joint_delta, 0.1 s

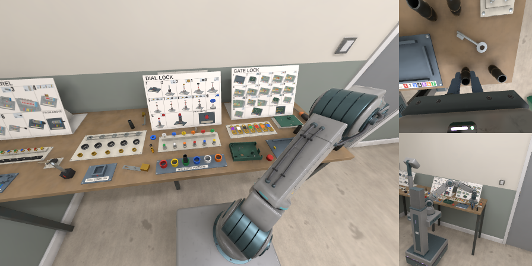R joints 52 40 -18 74 13 67 -71, 339 -537 42, 0 1 -100, 0 -100 -1, 22. Torso joints 400. Base. Head -7 46. Camera 3 140 562, 69 -8 -72, -11 -99 0

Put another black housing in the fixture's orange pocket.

R499489498487496523504478 B500500500 E500500
